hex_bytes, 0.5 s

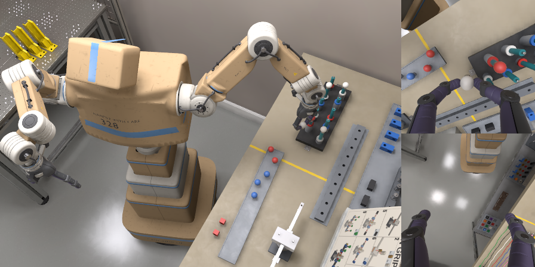R -547 1108 473, 0 100 0, 99 0 -14, 126, tips 0 -74 146, 0 74 147. L 285 1358 790, 0 100 -1, 82 1 58, 18, tips 0 16 145, 0 -19 146. Base. Camera 2365, -7 87 49, 100 8 0

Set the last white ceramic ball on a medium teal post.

8008008008008008000008008008008008008009B9CEC7447F980891AF9F800800800800800800800800800
